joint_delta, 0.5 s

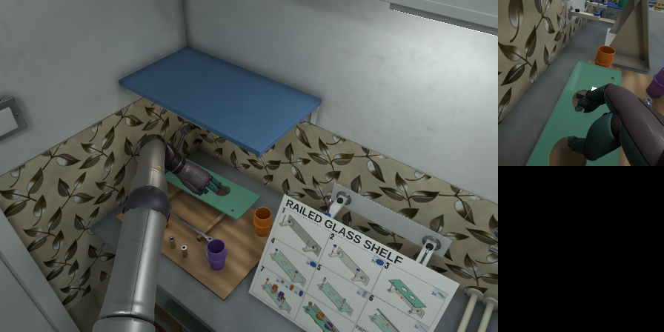R joints -38 83 22 26 -66 90 157, 670 343 922, 48 -2 -88, -5 -100 0, 34, tips 14 21 124, 24 72 126, 6 68 124, -10 42 56, -22 42 51. Torso joints 741. Base. Camera 24 -288 1834, 59 44 -68, 60 -80 0

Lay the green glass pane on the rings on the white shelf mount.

R519360529713469435510486t506535488i497479494m500487495r500500501l500500500 B500500500
